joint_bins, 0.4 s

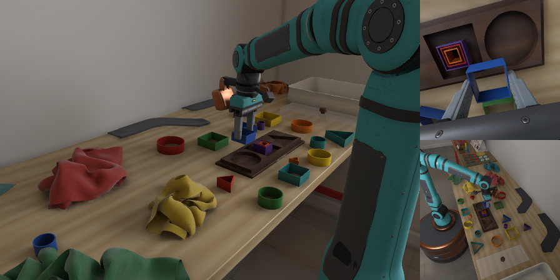R joints 54 -5 114 1 71 -35, 373 -426 78, 1 0 -100, 34 94 1, 54. Camera 161 527 462, 29 -87 -39, -94 -33 3

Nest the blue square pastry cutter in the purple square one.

146 128 130 128 126 110 119
